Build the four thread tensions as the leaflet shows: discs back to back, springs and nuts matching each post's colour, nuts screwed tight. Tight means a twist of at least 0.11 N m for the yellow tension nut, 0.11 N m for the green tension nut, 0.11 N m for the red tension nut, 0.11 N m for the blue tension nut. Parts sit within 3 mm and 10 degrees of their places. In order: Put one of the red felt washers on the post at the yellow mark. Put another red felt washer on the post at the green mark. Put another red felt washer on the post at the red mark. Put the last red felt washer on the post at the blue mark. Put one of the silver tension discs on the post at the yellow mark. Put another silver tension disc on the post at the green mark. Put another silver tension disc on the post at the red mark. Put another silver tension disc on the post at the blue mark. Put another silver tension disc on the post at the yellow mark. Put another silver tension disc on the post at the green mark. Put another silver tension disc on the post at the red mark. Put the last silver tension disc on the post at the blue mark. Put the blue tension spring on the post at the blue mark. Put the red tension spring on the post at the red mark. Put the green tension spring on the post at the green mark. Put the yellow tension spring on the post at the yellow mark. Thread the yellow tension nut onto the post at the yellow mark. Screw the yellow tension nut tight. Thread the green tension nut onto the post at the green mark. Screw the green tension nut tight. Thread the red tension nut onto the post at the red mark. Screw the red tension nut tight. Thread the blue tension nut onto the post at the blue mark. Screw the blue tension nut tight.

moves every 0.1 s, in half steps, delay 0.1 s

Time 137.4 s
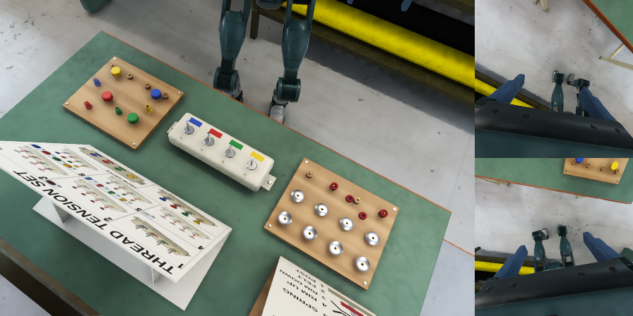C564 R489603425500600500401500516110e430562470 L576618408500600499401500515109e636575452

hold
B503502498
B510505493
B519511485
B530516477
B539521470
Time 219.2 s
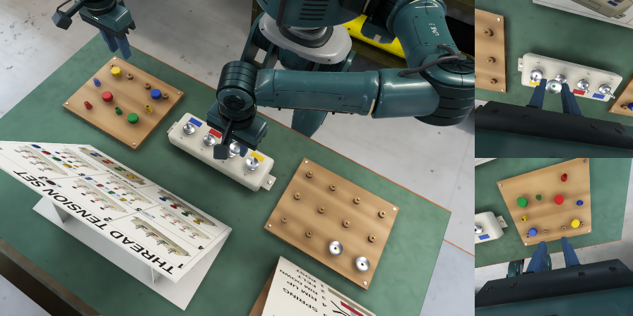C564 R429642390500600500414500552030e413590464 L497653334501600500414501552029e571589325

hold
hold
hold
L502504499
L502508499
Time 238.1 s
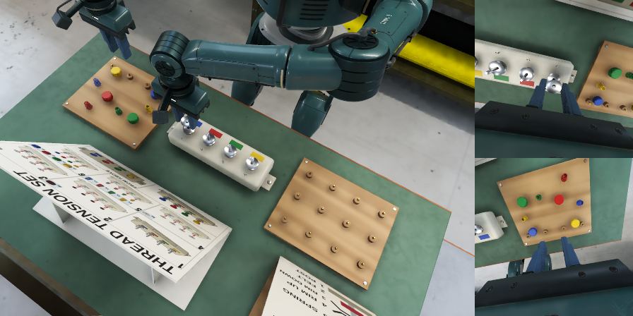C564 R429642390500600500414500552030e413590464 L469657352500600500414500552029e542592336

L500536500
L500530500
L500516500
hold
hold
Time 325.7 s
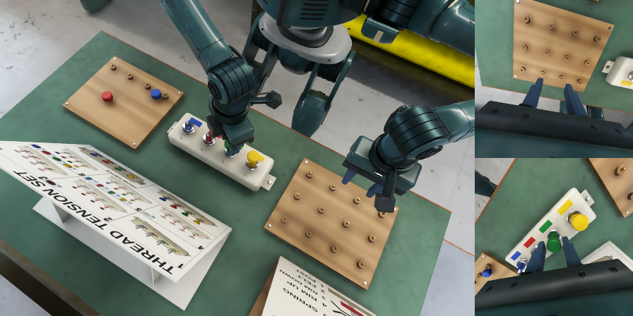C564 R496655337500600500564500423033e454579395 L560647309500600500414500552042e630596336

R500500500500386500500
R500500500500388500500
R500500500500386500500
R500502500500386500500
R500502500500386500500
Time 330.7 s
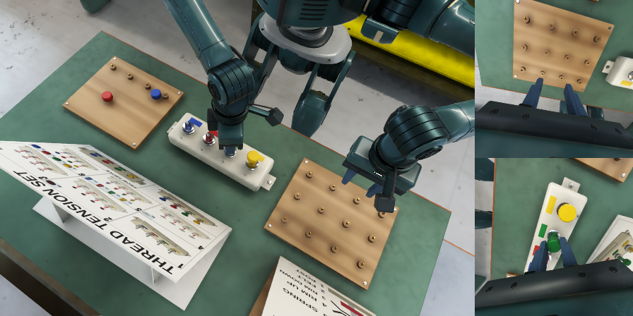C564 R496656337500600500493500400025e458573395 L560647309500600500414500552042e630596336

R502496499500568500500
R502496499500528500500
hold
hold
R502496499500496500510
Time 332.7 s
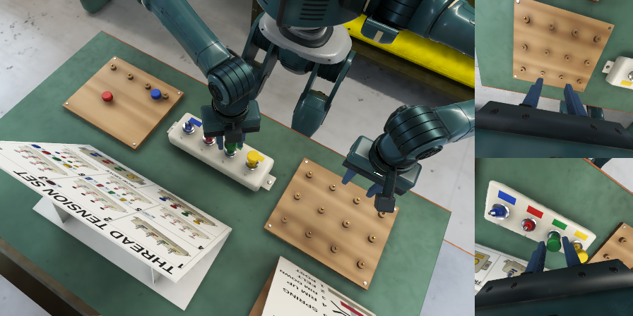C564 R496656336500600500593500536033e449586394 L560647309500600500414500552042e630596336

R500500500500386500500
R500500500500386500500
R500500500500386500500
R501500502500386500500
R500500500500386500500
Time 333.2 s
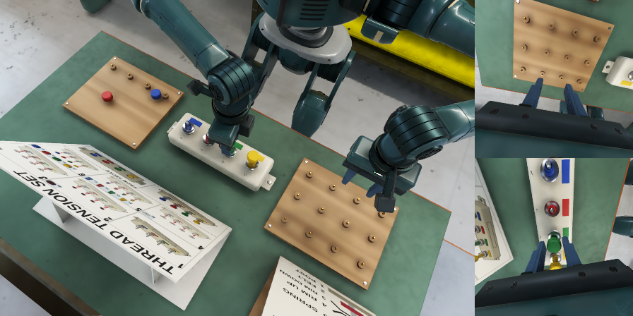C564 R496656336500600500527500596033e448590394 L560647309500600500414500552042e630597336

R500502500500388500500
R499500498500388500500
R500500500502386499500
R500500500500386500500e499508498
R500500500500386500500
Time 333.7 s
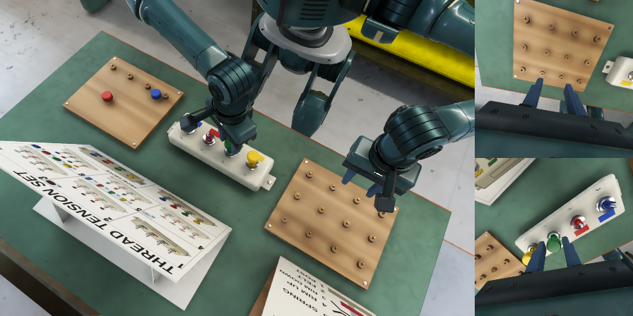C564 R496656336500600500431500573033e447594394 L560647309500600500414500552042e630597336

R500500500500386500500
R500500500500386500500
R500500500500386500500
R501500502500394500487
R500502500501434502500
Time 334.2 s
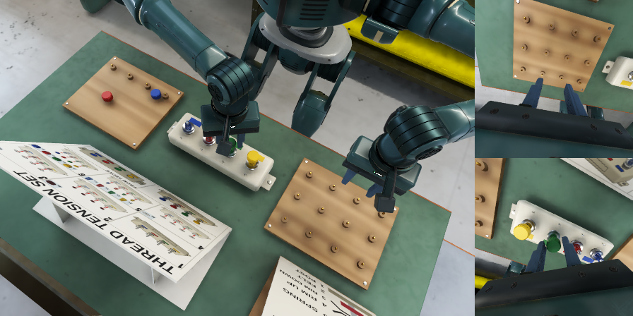C564 R496655336501600500405501468033e446598393 L560647309500600500414500552042e630596336

R500502500501486502500
R500500500500546500500
R500500500500590500500e501486502
R500500500498610501494
R500500500498614501500
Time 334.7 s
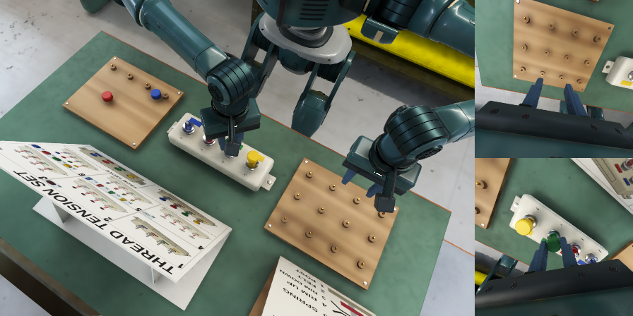C564 R496656337500600500400500492025e446596393 L560647309500600500414500552042e630596336

R500500500500614500500
R500500500500614500500
R500500500500616500500e504482502
R500500500500616500500
R500500500500614500500
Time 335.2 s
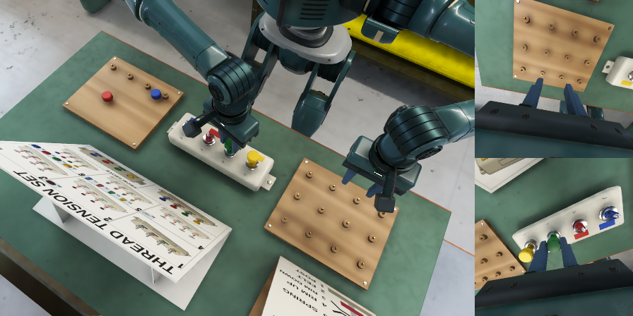C564 R496656337500600500434500575025e447593394 L560647309500600500414500552042e630596336

R500500500500612500500
R498500501500614500500
R498500501500614500500
R498500501501616502500e508480501
R498500501501614502500
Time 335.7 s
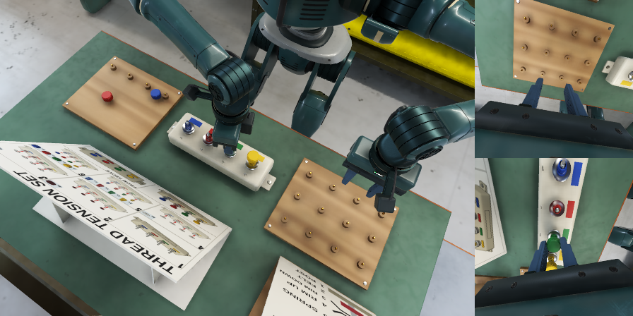C564 R496656336500600500541500591025e448589394 L560647309500600500414500552042e630596336

R498500501500614500500
R498500501500614500500
R498500501500614500500e511476502
R500500500501614502500
R500500500500614500500
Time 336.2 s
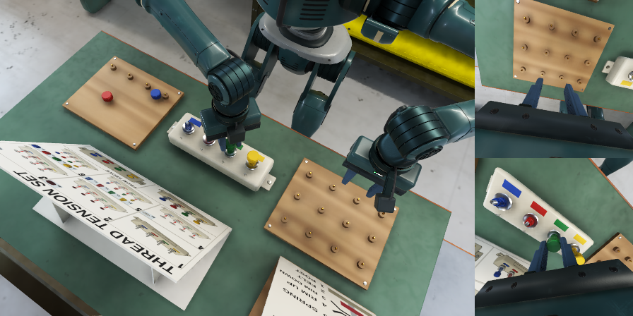C564 R496656336500600500598500522025e450585394 L560647309500600500414500552042e630596336

R501498502500614500500
R501498502500614500500
R501498502500614500500
R501498502500612500500e520472503
R501498502500614500500
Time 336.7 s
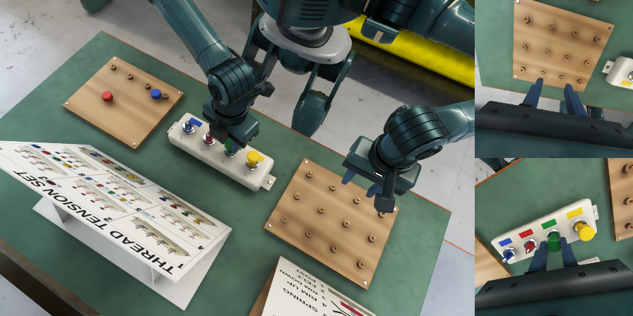C564 R496656336500600500568500427025e453579395 L560647309500600500414500552042e630596336

R501498502500614500500
R503498500500614500500
R503498500500614500500
R503498500500606500500
R502498499500568500500
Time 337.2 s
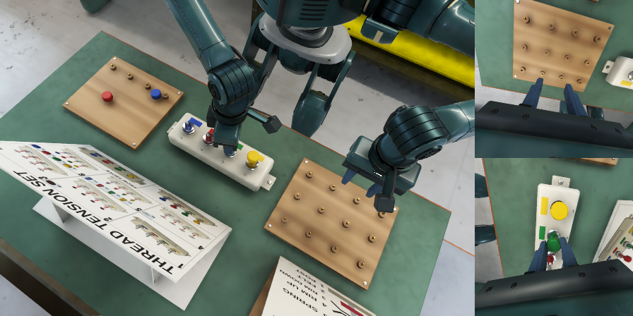C564 R495656337500600500463500407025e460572396 L560647309500600500414500552042e630597336

R502498499500526500500
hold
hold
R502498499499500498510
R502498499499500498508
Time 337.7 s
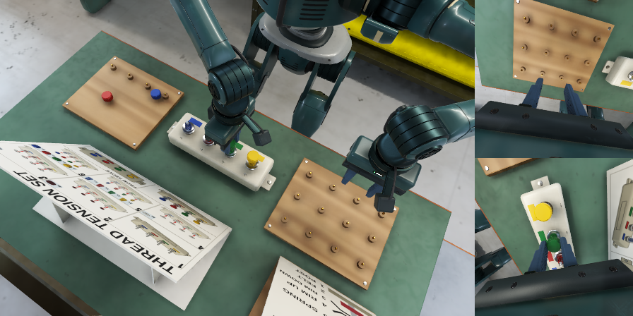C564 R495656337500600500444500417025e460571396 L560647309500600500414500552042e630597336

R500498500
hold
R498500501501474502500
R498500501501432502500
R500500500500400500500
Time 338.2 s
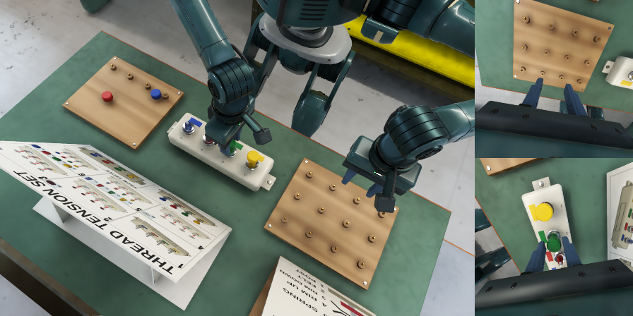C564 R496656337500600500456500410033e459572396 L560647309500600500414500552042e630597336

R500502500500390500500
R500502500500390500500
R500500500500388500500
R497500500500388500500
R500502500500388500500e488520497
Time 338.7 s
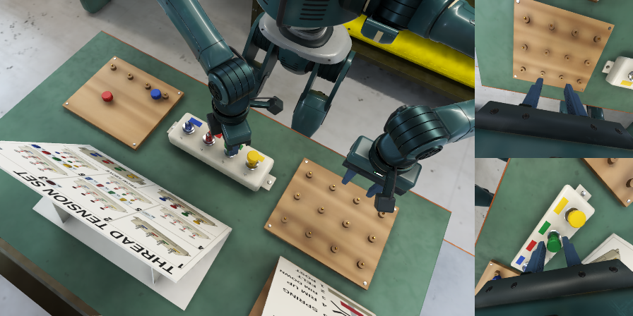C564 R496656337500600500552500414033e453579395 L560647309500600500414500552042e630597336

R500500500500390500500
R500500500500388500500
R500500500500388500500
R500502500500388500500
R500500500500390500500
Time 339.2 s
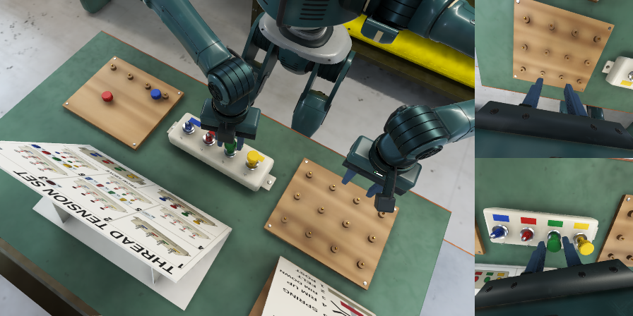C564 R496656336500600500600500499033e450585394 L560647309500600500414500552042e630596336

R500500500500390500500
R500500500500388500500
R500500500500388500500e494512499
R500502500500388500500
R500500500500386500500
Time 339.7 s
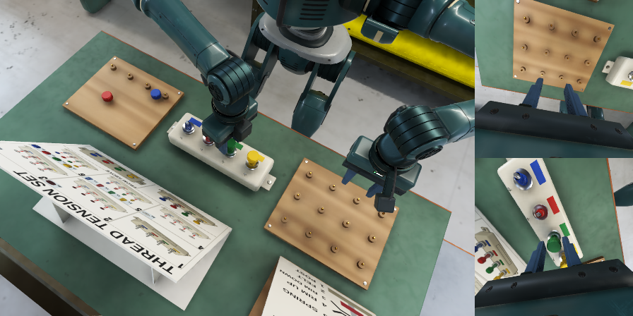C564 R496656337500600500562500578033e448588394 L560647309500600500414500552042e630596336

R500500500500388500500
R500500500500388500500
R500502500501388502500
R500500500500388500500
R500500500500414500481
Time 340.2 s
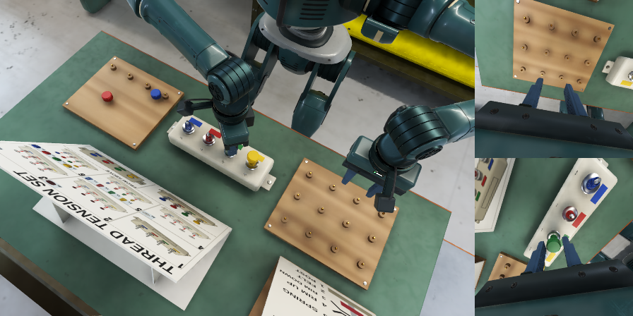C564 R496656337500600500457500590033e447594394 L560647309500600500414500552042e630596336

hold
R500500500500518500500
R498500501500570500500e504488499
R498500501502602499500
R500500500502612499500
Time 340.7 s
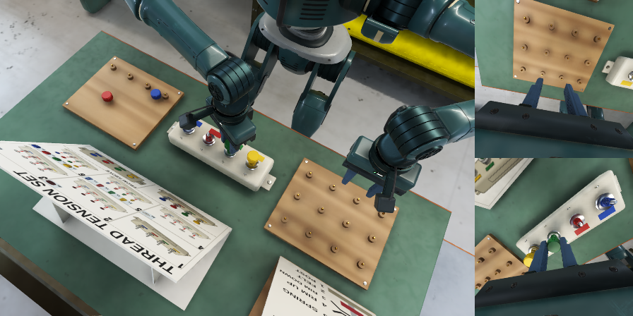C564 R496656336500600499460501591024e447593394 L560647309500600500414500552042e630596336

R500500500500614500500e507484500
R500500500501612502500
R500500500500612500500
R500500500500612500500e507480502
R500500500500612500500
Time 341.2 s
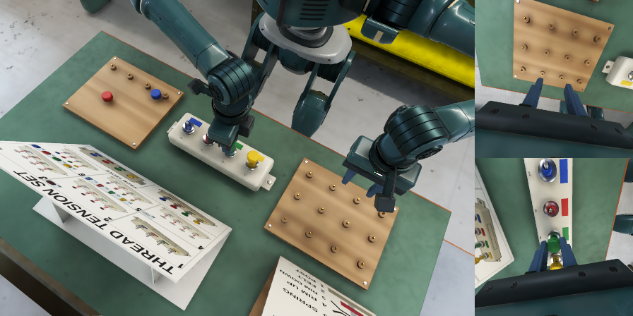C564 R496656337500600500557500582024e448588394 L560647309500600500414500552042e630597336

R500500500500614500500
R500500500500612500500
R500500500500612500500
R500500500500612500500e511478502
R500500500500614500500
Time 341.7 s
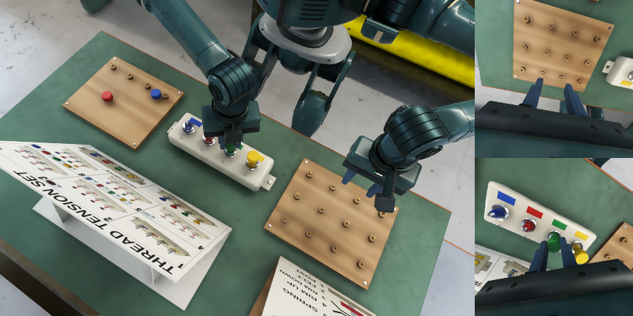C564 R496656337500600500600500494024e451584394 L560647309500600500414500552042e630596336

R500500500500612500500
R500500500500610500500
R500500500500608500500e517474502
R500500500500600500500
R500500500500596500500
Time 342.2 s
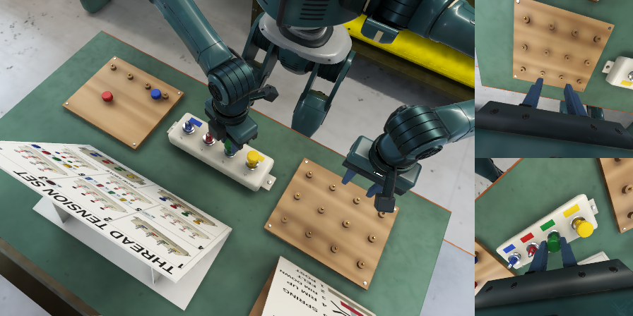C564 R496656337500600500558500418024e454579395 L560647309500600500414500552042e630596336

R500500500500592500500
R498498501500572500500
R498498501500538500500
hold
hold
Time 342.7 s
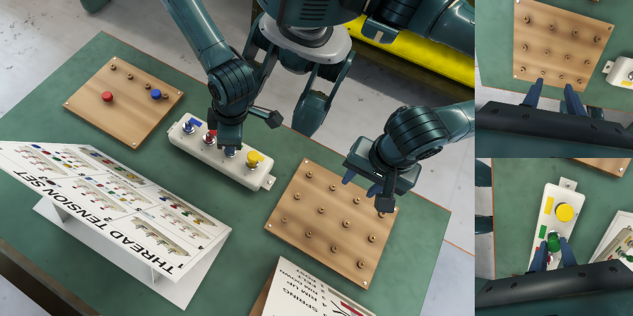C564 R496656337500600500495500400024e457575395 L560647309500600500414500552042e630596336

R498498501500502500513
hold
hold
R500500500
R499498498
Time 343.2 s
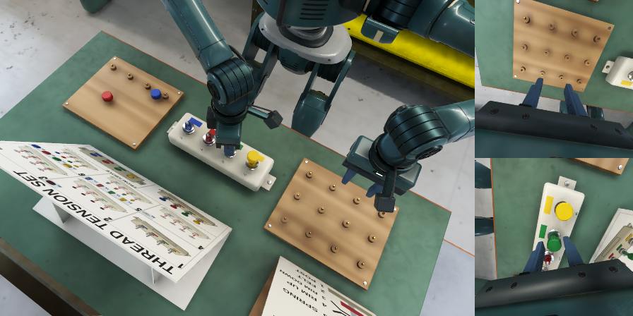C564 R496656337500600500494500400037e457575395 L560647309500600500414500552042e630596336

R494478502
R482460509500494500500
R449466526500460500500
R421484542500422500500
R403498550500402500500
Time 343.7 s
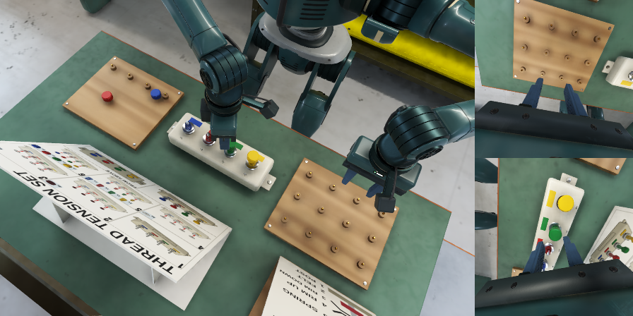C564 R488650340500600500513500401037e447572402 L560647309500600500414500552042e630596336

R401502552500398500500
R403500550500398500500
R401500552501398502500e432520569
R400502550501398502500e438520571
R403502550501400502500e444524572
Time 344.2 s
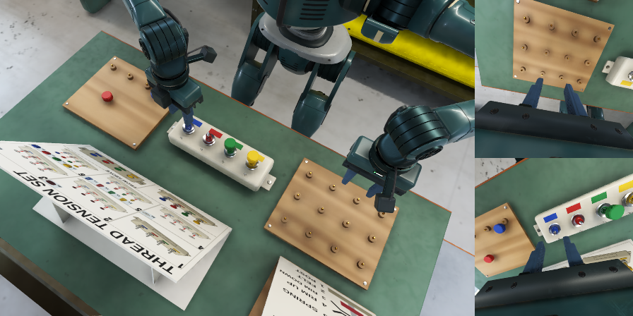C564 R462650354500600500587500450037e427578421 L560647309500600500414500552042e630597336

R403500550502400499500e448530574
R401500552502398499500e455530576
R401502552500398500500e462528573
R403506550501398502500
R404512549501398502500
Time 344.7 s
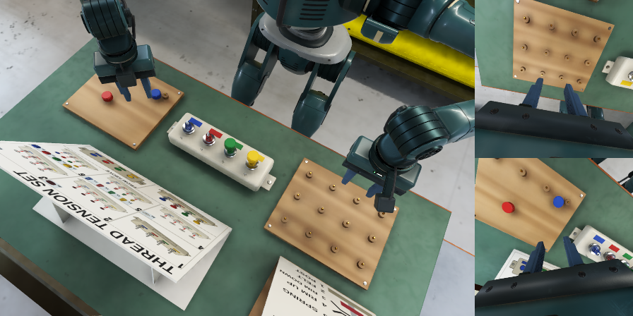C564 R437650367500600500592500538037e416585440 L560647309500600500414500552042e630596336

R404522549500398500500
R414538545500398500500
R426552538500398500500e489532538
R455556524501398502500e494522519
R478550511501404502500
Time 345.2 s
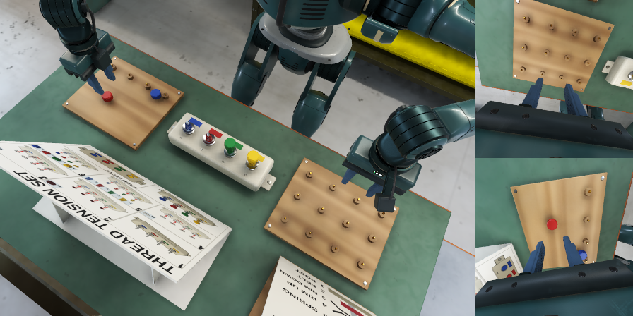C564 R414659378500600500525500597037e412594453 L560647309500600500414500552042e630597336

R494528502500440500500
R498510501500476500500
R500500500500496500500
hold
R500502500
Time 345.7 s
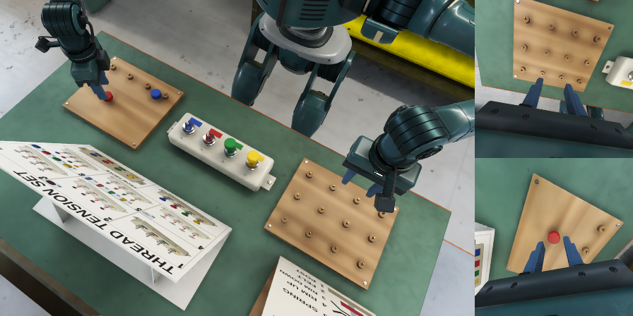C564 R413664379500600500489500599037e411596453 L560647309500600500414500552042e630597336

R500516500
R497530500
R497534500
R500530500
R500520500
